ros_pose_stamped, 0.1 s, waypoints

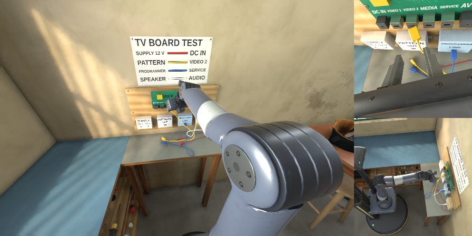R 609 85 1054, 71 24 -67, 32 -95 0, 38. Base. Head -8 32. Camera 29 141 1358, 84 -12 -53, -14 -99 0
pose: {position: {x: 0.6090, y: 0.0853, z: 1.0537}, orientation: {x: -0.902, y: -0.147, z: -0.402, w: 0.065}}
gripper: {position: 0.0377}
base: {forward: 0.0000, left: 0.0000, turn_left: 0.000}
head: {pan: -0.138, tilt: 0.558}

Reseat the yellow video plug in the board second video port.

pose: {position: {x: 0.6197, y: 0.0806, z: 1.0586}, orientation: {x: -0.902, y: -0.139, z: -0.403, w: 0.064}}
base: {forward: 0.0003, left: -0.0005, turn_left: 0.000}
head: {pan: -0.131, tilt: 0.562}
